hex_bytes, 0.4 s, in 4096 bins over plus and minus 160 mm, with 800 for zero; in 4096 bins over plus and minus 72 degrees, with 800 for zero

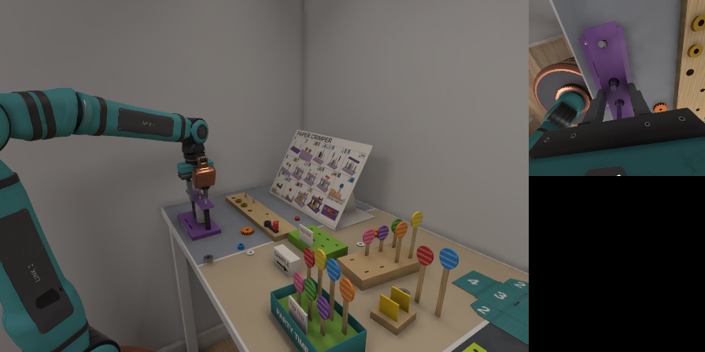R -239 374 959, -1 100 0, 87 1 49, 39. Base. Camera 1281, -1 31 95, 100 4 0

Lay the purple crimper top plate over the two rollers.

8057FF8097FF807800820800800800
